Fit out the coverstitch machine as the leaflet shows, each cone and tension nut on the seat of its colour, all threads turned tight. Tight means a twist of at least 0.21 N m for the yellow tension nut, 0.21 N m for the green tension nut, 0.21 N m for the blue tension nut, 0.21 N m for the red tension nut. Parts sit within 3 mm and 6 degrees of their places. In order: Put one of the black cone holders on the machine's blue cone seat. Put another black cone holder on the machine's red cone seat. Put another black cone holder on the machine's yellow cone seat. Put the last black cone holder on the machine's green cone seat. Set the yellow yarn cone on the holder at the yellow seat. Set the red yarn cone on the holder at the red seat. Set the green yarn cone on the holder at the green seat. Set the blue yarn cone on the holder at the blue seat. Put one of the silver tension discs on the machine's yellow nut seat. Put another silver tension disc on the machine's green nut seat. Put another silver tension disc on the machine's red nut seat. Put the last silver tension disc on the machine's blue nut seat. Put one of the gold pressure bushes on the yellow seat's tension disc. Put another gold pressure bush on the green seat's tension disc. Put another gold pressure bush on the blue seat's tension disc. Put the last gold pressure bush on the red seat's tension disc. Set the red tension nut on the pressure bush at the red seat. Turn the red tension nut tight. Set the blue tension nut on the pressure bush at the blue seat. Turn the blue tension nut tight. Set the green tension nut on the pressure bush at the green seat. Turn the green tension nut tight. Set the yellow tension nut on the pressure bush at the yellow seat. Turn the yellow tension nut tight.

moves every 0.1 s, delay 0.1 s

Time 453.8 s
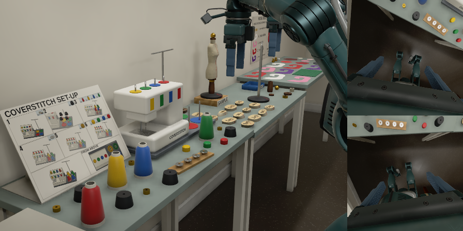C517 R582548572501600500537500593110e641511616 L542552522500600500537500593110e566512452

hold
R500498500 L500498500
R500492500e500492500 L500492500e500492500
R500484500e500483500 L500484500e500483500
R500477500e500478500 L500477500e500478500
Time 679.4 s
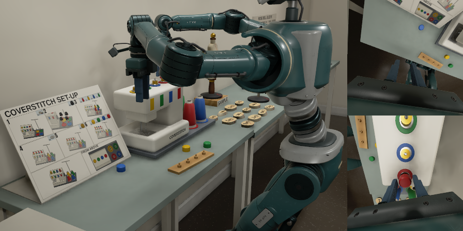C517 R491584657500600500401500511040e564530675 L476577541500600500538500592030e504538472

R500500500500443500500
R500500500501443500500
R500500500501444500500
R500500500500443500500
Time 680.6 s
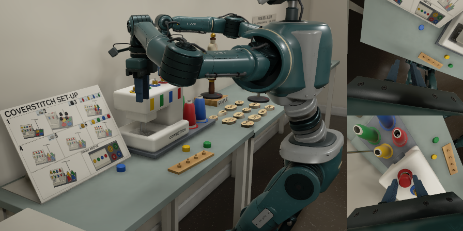C517 R491584657500600500571500429040e564534676 L476577541500600500538500592030e504538472

R500500500500444499500
R500500500500444499500
R500500500501444500500
R500500500501443500500
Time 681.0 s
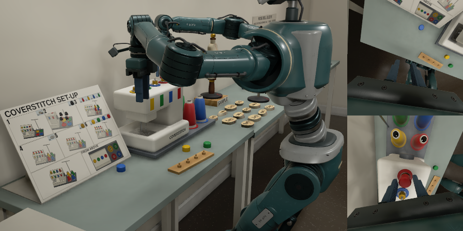C517 R491584657500600500600500503040e564535676 L476577541500600500538500592030e504538472

R500500500500443500500
R500500500500443500500
R500500500500444500500
R500500500501444499500
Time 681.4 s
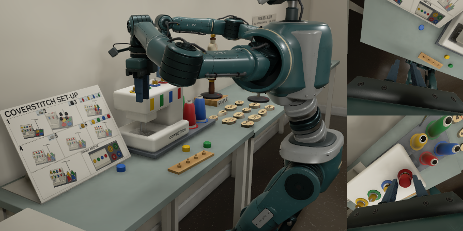C517 R491584657500600500573501568040e564536676 L476577541500600500538500592030e504538472

R500500500501444499500
R500500500500456500500
R500500500500477500500
hold
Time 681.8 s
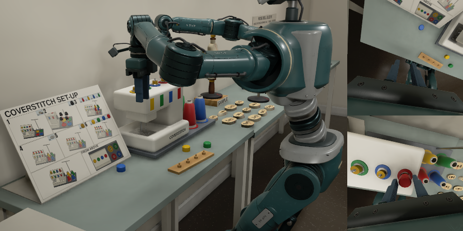C517 R491584657500600500507500600040e564537676 L476577541500600500538500592030e504538472

hold
R499500500500501500460
hold
R500500500
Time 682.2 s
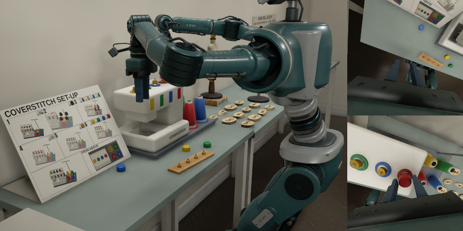C517 R491584657500600500501500600034e564537676 L476577541500600500538500592030e504538472

hold
R500500500500511500500
R500500500500530500500e501497500
R500500500500545501500
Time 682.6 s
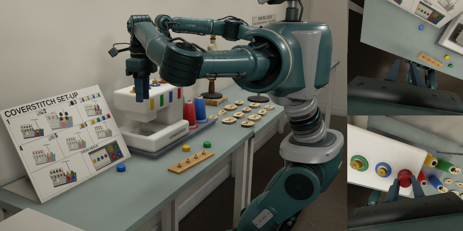C517 R491584657500600500513500599031e564536676 L476577541500600500538500592030e504538472

R500500500500550501500
R500500500500551500500
R500500500499550500500
R500500500499550501500
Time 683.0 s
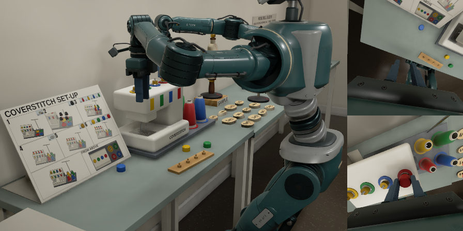C517 R491584657500600500575500566031e564536676 L476577541500600500538500592030e504538472

R500500500499550501500
R500500500499550501500
R500500500499551501500e502495501
R500500500499547501500
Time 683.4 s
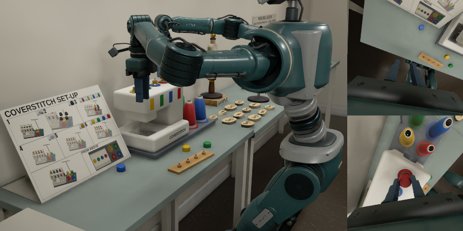C517 R491584657501600500600499500031e564535676 L476577541500600500538500592030e504538472

R500500500500540501500
R500500500500533501500
R500500500500527501500
R500500500500521501500
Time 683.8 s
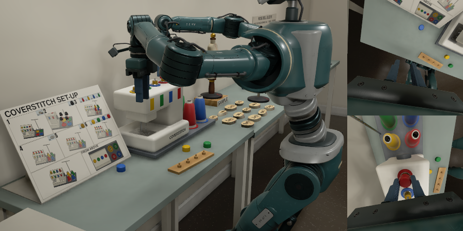C517 R491584657501600500588499452031e564534676 L476577541500600500538500592030e504538472

R500500500500516501500
R500500500500511500500
R500500500500507500500
hold
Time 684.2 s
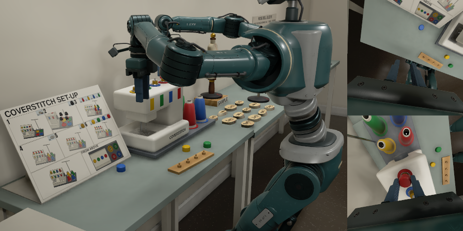C517 R491584657500600500574500432031e564534676 L476577541500600500538500592030e504538472

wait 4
R501500500
hold
hold
R501500500500505500500
R501500500500509500500
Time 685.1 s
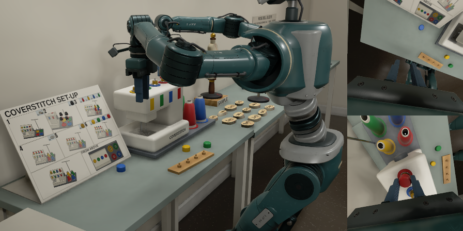C517 R491584657500600500572500431031e564534676 L476577541500600500538500592030e503538472

R501500500500508500500
hold
hold
R501500500500502500515
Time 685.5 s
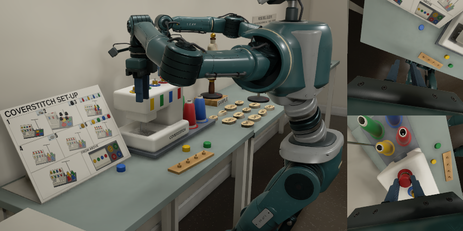C517 R491584657500600500568500426031e564534676 L476577541500600500538500592030e504538472

hold
hold
hold
hold
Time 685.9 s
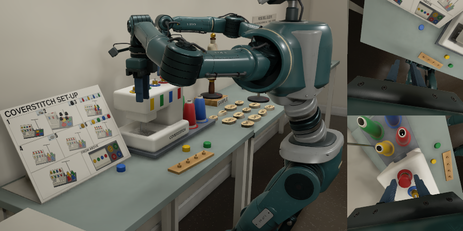C517 R492584657500600500566500425046e564534676 L476577541500600500538500592030e504538472

R500497500
R500493500
R500487499
R500483499
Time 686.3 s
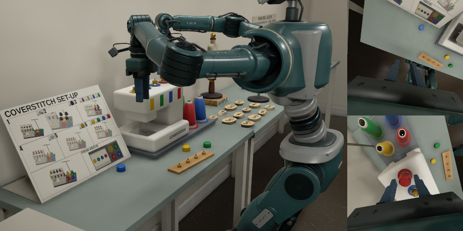C517 R492581657500600500566500425046e564532676 L476577541500600500538500592030e504538472

R500485500
R500490500
R499495500
hold
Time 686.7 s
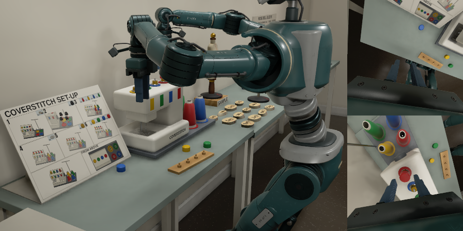C517 R492577657500600500566500425046e564530675 L476577541500600500538500592030e504538472

hold
hold
R504500501500498500500 L498506503500500500516
R508500503500495500500 L496513506500501500500
R515500506500490500500 L492524511500502500500
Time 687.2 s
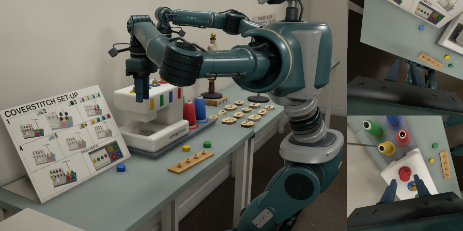C517 R492576657500600500568500427046e566530676 L475579541500600500538500592036e503538473

R522500508500486500500 L489534516500503500500
R526499510500483500500 L486542520500503500500
R529499511500482500500 L485546522500503500500
R530499511500481499500 L484547522500503500500
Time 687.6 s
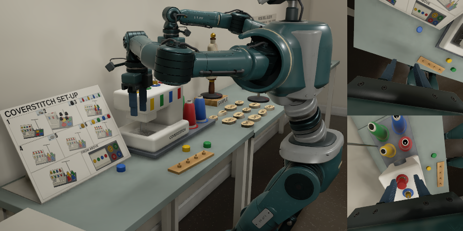C517 R502576660499600500582500443046e575531685 L470594549500600500542500591046e497540480

R530500511500481499500 L484547522501504500500e482504526
R530499512500481500500 L484548523501504501500
R530499512500481500500 L484546523500504501500
R530499511500480499500 L484547522500503501500
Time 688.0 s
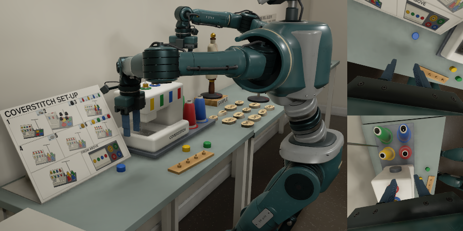C517 R515576665499600500594501467046e587532692 L464614558500600500548500588046e489543492

R530500511500481499500 L483546522501503501500
R530500511500481500500 L484544521501503501500
R530499511501481500500 L486539519500504501500
R530500511501481499500 L490528514
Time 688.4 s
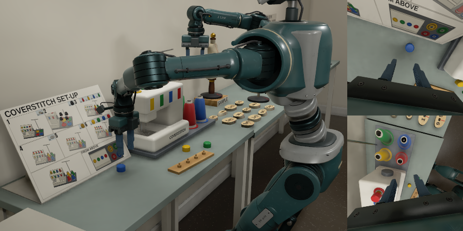C517 R527576670499600500600501496046e599534697 L457634567500600500552500586046e484550505

R529500511500481499500 L494517509
R530499511500481499500 L497508504501501500500
R530499511500481500500e531502505
R531499511500481500500e534501504
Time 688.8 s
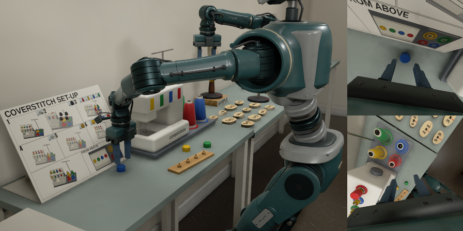C517 R540575674500600500597500523046e612535700 L455640571500600500554500584046e483553508

R530499511500481499500 L500500500
R530500511500481499500
R530500511500481499500
R530500512500481500500
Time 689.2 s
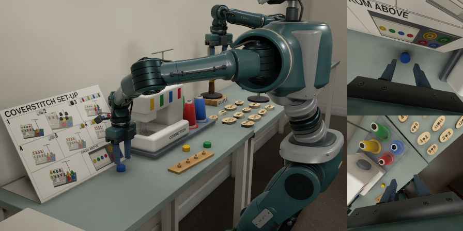C517 R553575679500600500587500550046e625537700 L455641571500600500554500584046e483553508

R529499511500481500500
R524500509500483499500
R518502507501485499500
R512507505
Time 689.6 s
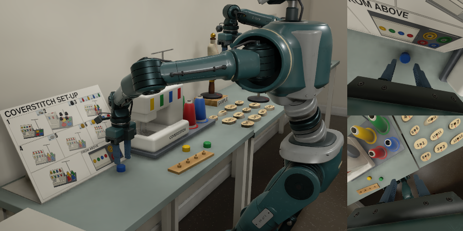C517 R564575683500600500571500570046e636540699 L455640571500600500554500584046e483553508

R508510503500497500500
R504507501
hold
hold
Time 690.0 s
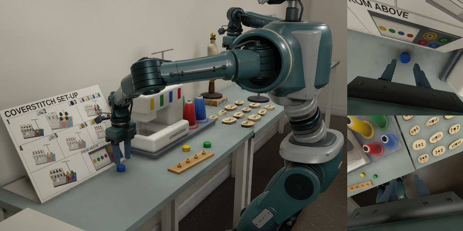C517 R567578684500600500567500574046e639541698 L455640571500600500554500584046e483553508

hold
hold
L498503501500500500495
L496507501
L496514502
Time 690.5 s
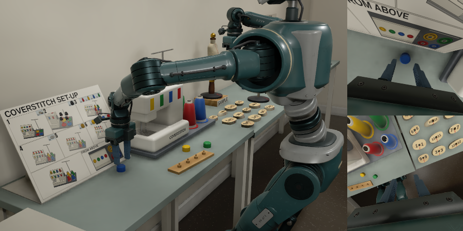C517 R567578684500600500567500574046e639541698 L455642571500600500554500584041e483553509

L496518502
L497516501
L499511500
hold
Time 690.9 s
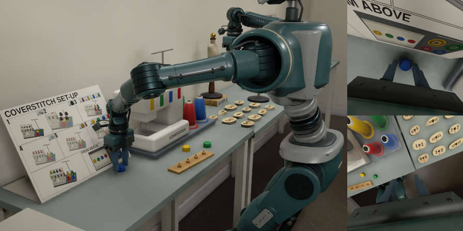C517 R567578684500600500567500574046e639541698 L454648571500600500554500584041e483556511

hold
hold
L500500500500499500460
hold
hold
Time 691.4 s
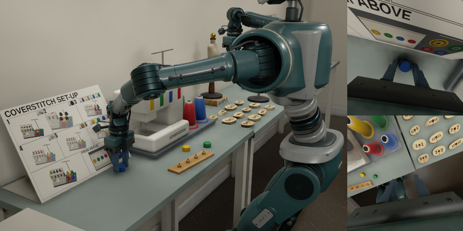C517 R567578684500600500567500574046e639541698 L454649571500600500553500585032e483557512

hold
hold
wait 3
L500494500e499493500
L500486500
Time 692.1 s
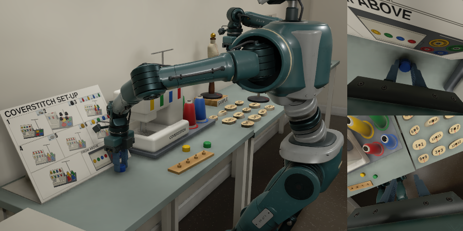C517 R567578684500600500567500574046e639541698 L454648571500600500553500585031e483556512

R500500500 L501475503500499500500
L503467506500497500500
L504458511500495500500
L506453514499493500500
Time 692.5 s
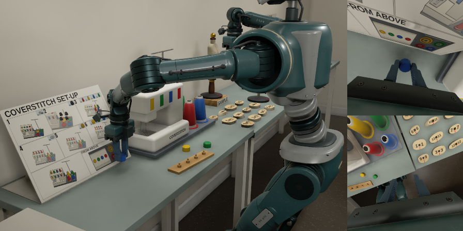C517 R567578684500600500567500574046e639541698 L455634574500600501550500587031e483550510

L507450515499492500500
L507448516500492500500
L506449516500492499500
L506449516500492499500e500477508
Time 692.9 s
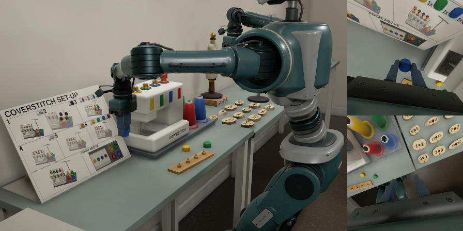C517 R567578684500600500567500574046e639541698 L457613580500600500539500592031e483541511

L506448516500491500500
L507450517499492500500
L508452520499491500500
L509454524500490500500
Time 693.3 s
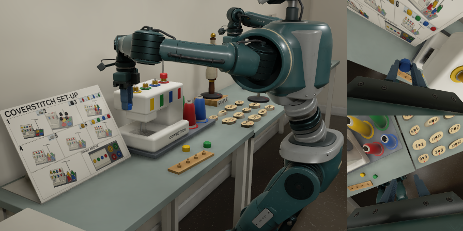C517 R567578684500600500567500574046e639541698 L460591588500600500527500596031e483532516

L510459528500488500500
L512466531500487500500
L512475532500484500500e504483530
L512481531500482500500
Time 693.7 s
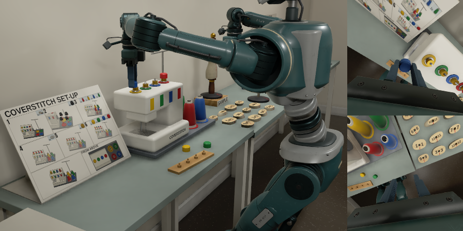C517 R567578684500600500567500574046e639541698 L465576601500600500507500600031e484524527

L512487531500481500500
L512490533500481501500
L512494535500481501500
L513497536500481500500
